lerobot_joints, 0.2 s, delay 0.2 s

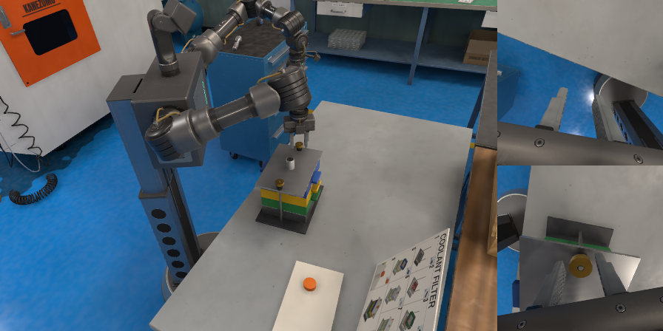R joints 109 -1 -109 98 -69 16 96, 476 -1 219, 0 0 -100, 100 3 0, 42. L joints 125 45 -126 108 -73 20 -52, 499 360 277, 0 0 -100, -35 -94 0, 35. Torso joints 796. Base. Camera 380 -1093 1041, -8 76 -64, 100 2 -9
{"right_j1.pos": 108.9, "right_j2.pos": -0.8, "right_j3.pos": -109.1, "right_j4.pos": 97.6, "right_j5.pos": -68.5, "right_j6.pos": 16.0, "right_j7.pos": 96.4, "right_grip.pos": 38, "left_j1.pos": 124.8, "left_j2.pos": 44.6, "left_j3.pos": -125.8, "left_j4.pos": 107.8, "left_j5.pos": -73.3, "left_j6.pos": 20.0, "left_j7.pos": -51.9, "left_grip.pos": 32, "t1.pos": 796.3, "forward.pos": 0.0, "left.pos": 0.0, "turn_left.pos": 0.0}

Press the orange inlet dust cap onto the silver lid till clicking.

{"right_j1.pos": 110.7, "right_j2.pos": -0.4, "right_j3.pos": -107.8, "right_j4.pos": 97.9, "right_j5.pos": -69.5, "right_j6.pos": 17.8, "right_j7.pos": 96.4, "right_grip.pos": 38, "left_j1.pos": 124.9, "left_j2.pos": 44.7, "left_j3.pos": -125.8, "left_j4.pos": 107.9, "left_j5.pos": -73.3, "left_j6.pos": 20.0, "left_j7.pos": -51.9, "left_grip.pos": 32, "t1.pos": 796.4, "forward.pos": 0.0, "left.pos": 0.0, "turn_left.pos": 0.0}
